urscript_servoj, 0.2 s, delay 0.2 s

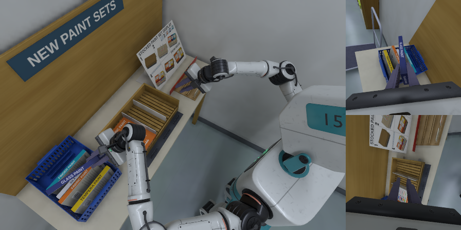R joints 113 10 -91 72 -92 74 -46, 615 40 328, 53 21 -82, -76 -31 -57, 22. L joints 121 62 -108 92 59 -99 -58, 540 544 311, 31 63 -71, 90 4 42, 22. Torso joints 394. Base. Camera 191 470 1057, 38 -36 -85, -62 -79 5
servoj([1.9801, 0.1686, -1.5833, 1.2630, -1.6134, 1.2905, -0.8063]) # right
rq_move(211) # right
servoj([2.1190, 1.0775, -1.8803, 1.5975, 1.0365, -1.7288, -1.0071]) # left
rq_move(212) # left
set_torso([0.394])
set_base([0.000, 0.000, 0.0000])

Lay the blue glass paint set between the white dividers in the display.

servoj([1.9807, 0.1699, -1.5830, 1.2657, -1.6138, 1.2904, -0.8048]) # right
servoj([2.0859, 1.0614, -1.8525, 1.7817, 1.0121, -1.5483, -0.7910]) # left
rq_move(219) # left
set_base([0.000, 0.000, 0.0001])
